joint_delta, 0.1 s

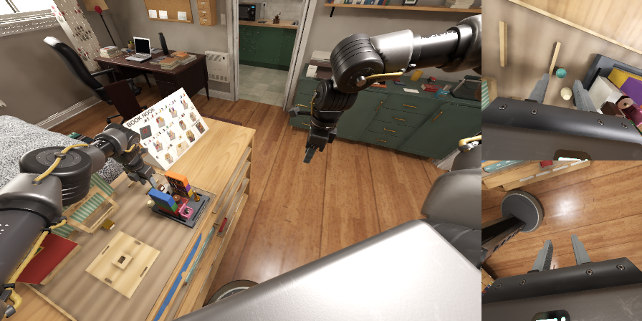R joints 131 52 -129 127 -71 16 -70, 421 -360 321, 0 0 -100, 76 -65 0, 37. L joints 81 6 -123 30 -64 24 -93, 671 243 79, -1 0 -100, -57 -82 1, 47. Torso joints 917. Base. Head -18 48. Camera 125 -25 721, 63 -21 -74, -31 -95 0

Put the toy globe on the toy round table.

R500499500500500500501500 L497495494492503502500500 E500500
